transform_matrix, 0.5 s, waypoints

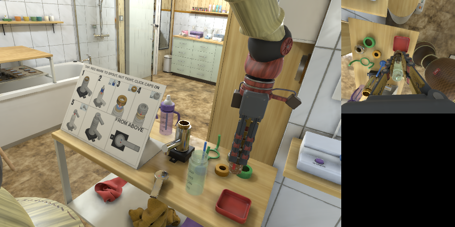R 570 9 177, 0 1 -100, -79 -61 0, 21. Camera 141 -274 503, 52 74 -43, 84 -54 8
matrix: 0.607 -0.794 -0.001 0.570 -0.794 -0.607 0.008 0.009 -0.006 -0.004 -1.000 0.177; gripper: 0.021

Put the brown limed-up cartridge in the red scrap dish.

matrix: 0.594 -0.805 -0.002 0.569 -0.805 -0.594 0.007 -0.016 -0.007 -0.003 -1.000 0.098; gripper: 0.013
